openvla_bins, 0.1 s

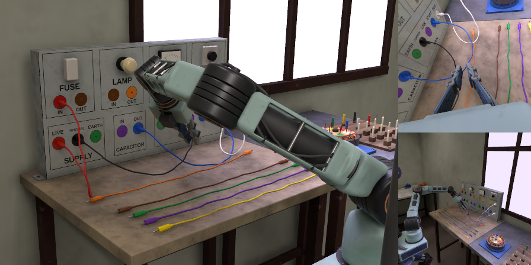R -21 12 1390, 30 51 80, 89 15 -42, 16. Base. Camera 504, 2 -96 -28

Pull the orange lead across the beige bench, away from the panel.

128 136 128 128 139 131 29 128 128 128
